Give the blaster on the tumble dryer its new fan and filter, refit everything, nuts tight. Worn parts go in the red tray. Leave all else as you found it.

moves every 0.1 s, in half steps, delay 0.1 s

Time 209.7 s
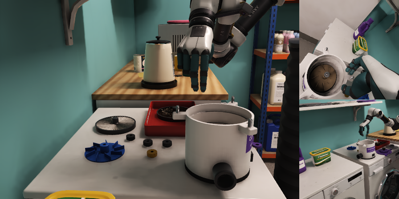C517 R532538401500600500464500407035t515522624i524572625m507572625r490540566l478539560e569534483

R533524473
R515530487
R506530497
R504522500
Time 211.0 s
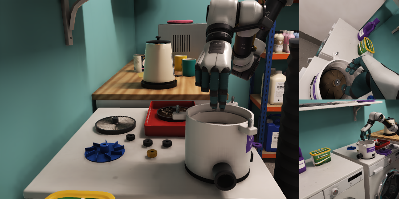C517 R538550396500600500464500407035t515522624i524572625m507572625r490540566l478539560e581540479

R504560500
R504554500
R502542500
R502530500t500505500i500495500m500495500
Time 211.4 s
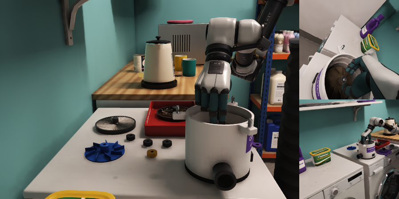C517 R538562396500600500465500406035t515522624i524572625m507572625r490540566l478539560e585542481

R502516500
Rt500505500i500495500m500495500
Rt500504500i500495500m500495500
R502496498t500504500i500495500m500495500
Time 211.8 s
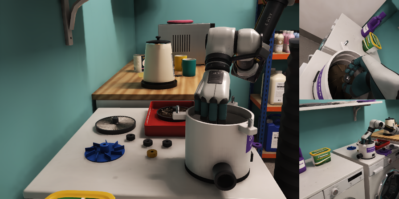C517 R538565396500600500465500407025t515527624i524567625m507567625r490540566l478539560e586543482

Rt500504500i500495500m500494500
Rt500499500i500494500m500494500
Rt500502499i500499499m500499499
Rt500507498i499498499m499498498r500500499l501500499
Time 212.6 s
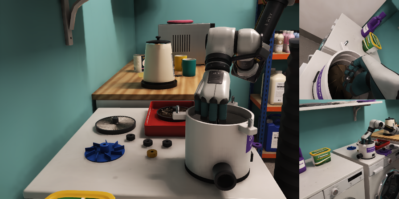C517 R538565396500600500465500407017t515530624i524562626m506562625r490540563l479539557e586543482

Rl500500498
R502492500r500500497l500500498
R502480500
R502462500r500500497l500501498
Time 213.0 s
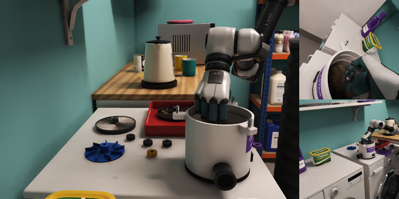C517 R538564396500600500465500407017t515530624i524562625m506562626r491540560l479539554e585542482

R502446500
R502432500
R502426500r499501499l500501498
R492428497
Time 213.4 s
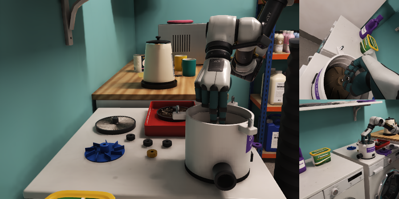C517 R538554396499600500465500407017t515530624i524562625m506561625r491540558l479540553e581540479

R474438497
R446448499i499493498m500497499r500502499l500501499
R420458500
R399470504
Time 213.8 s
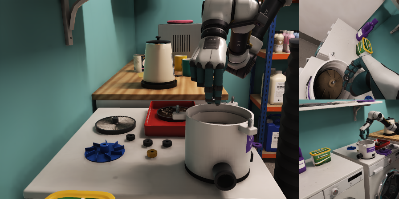C517 R531544396500600500465500406016t515530624i524563625m506560625r490542557l478542551e570534478

R393482507
R393498509500502500500
R396516512498504500500
R402536512498508500500
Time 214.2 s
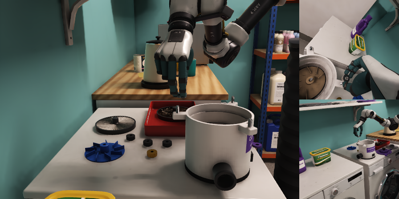C517 R510542397500600501464501407016t515531624i524563625m506560625r490542556l478542551e558524479

R408556515500514502500
R422572512500514502500
R437586512500512502500
R455596510
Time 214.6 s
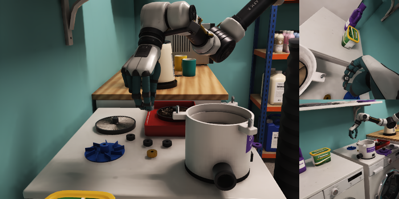C517 R493553399501600500457501410016t515531624i524563625m506560625r490542556l478542551e557522476

R467604507
R479606506
R488600503
R498584502
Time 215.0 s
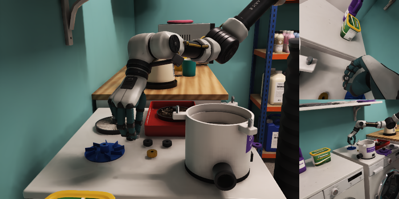C517 R486573401501600500455500411016t515531624i524563625m506560625r490542556l478542551e559523470

R502564500
R504544502
R504532502
R504520500
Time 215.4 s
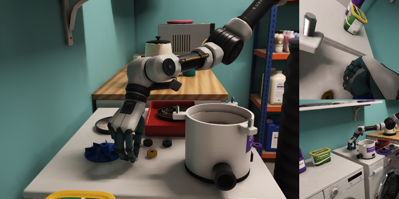C517 R485586401501600500455500410016t515531624i524563625m506560625r490542556l478542551e560523466

hold
R504500500
hold
hold
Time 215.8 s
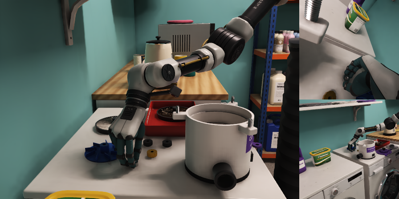C517 R485588401500600500455500410016t515531624i524563625m506560625r490542556l478542551e560522465

R504498502t501505499i499496499m500499499
Rt501500500i500499500m500499500
Rt500498500i500502500m500502500
Rt500496500i500504500m500504500
Rt500491500i500510500m500512500r500499502l500499501
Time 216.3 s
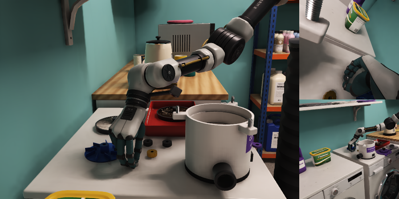C517 R485588401500600500455500410020t515528624i524564626m506562625r490542556l478542551e560522465

Rt500490500i499510500r500497503l501497503
Rt500491500i499509500r500499506l500499504
Rt500494500m500502500r500499504l500499503
R502488500t500499500r500500503l500499505
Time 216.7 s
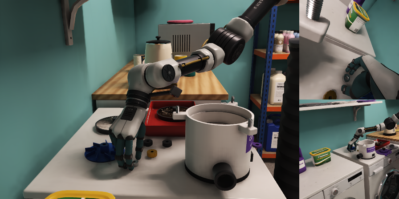C517 R485588401500600500455500410040t515518624i523574625m506572625r490540561l478540554e560522465

R502472500t500502500r500500502
R504446500t500505500i500499500m500499500r500500504l501500504
R506418501t501508499i500496499m500497499r500500502l501501501
R514396501t500502500i500499500m500499500r500500502l500500501
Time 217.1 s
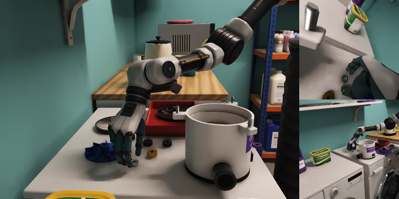C517 R485582401500600500455500411038t515521624i523575625m506572625r490540565l479539559e560523469

R520380500t500505500i500497500m500497500r500501500l500500499
R536380500t499500500i500500501m500500501r500500501l500500501
R549382497t500505499i500497499m500498499r500500499l500500499
R567392495t500497500i500499500m500502500r500500501l500500501
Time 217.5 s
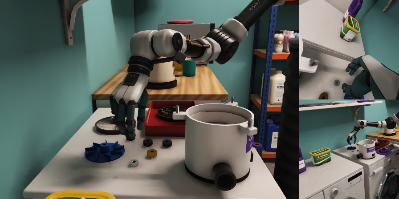C517 R490561401500600500455500411032t515525624i523573626m506570625r490540566l479539559e558523477

R581402492
R595418491
R605434492
R616452489
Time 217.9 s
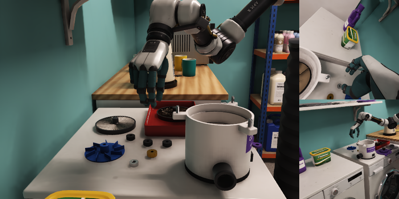C517 R505543399499600500455500411034t515522624i523572625m506572625r490540566l478539560e559525482

R622466488
R622484488
R614498487
R592514489
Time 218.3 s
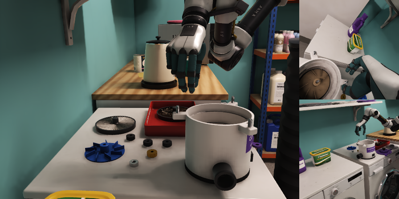C517 R527538397500600500455499411034t515522624i523572625m506572625r490540566l478539560e571534477

R563526492
R534534497
R516534500
R504524500
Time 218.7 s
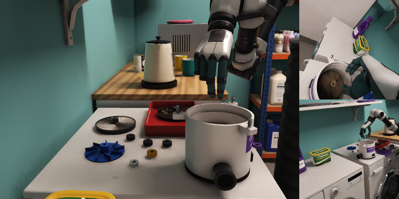C517 R538543396500600500455500411034t515522624i523572625m506572625r490540566l478539560e581540475

R502512500
hold
hold
R502512496
